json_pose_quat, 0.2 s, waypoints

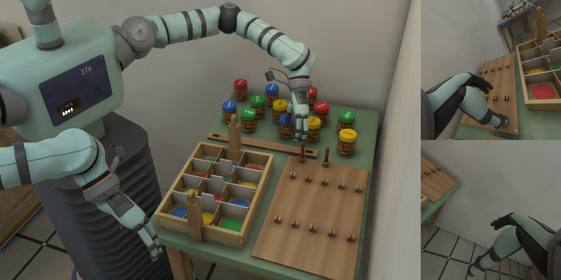R 508 -169 1038, -1 0 -100, 100 0 -1, 81, tips 13 -10 103, 18 89 104, 3 90 105. L 506 377 952, -13 -19 -97, -81 58 0, 62, tips 13 -2 104, 18 -76 105, 3 -77 105. Base. Camera 949 -384 1624, -56 55 -62, 75 66 -9
{"right": {"position": [0.508, -0.169, 1.038], "rotation": [0.002, -0.707, -0.707, 0.002], "gripper": 0.081, "thumb": [0.013, -0.010, 0.103], "index": [0.018, 0.089, 0.104], "middle": [0.003, 0.090, 0.105]}, "left": {"position": [0.506, 0.377, 0.952], "rotation": [0.102, 0.455, -0.883, 0.054], "gripper": 0.062, "thumb": [0.013, -0.002, 0.104], "index": [0.018, -0.076, 0.105], "middle": [0.003, -0.077, 0.105]}, "base": [0.000, 0.000, 0.000]}

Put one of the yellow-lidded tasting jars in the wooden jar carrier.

{"right": {"rotation": [0.003, -0.707, -0.707, 0.002]}, "left": {"position": [0.538, 0.420, 0.951], "rotation": [0.071, 0.518, -0.852, 0.034], "thumb": [0.013, -0.003, 0.104], "index": [0.018, -0.077, 0.105]}}
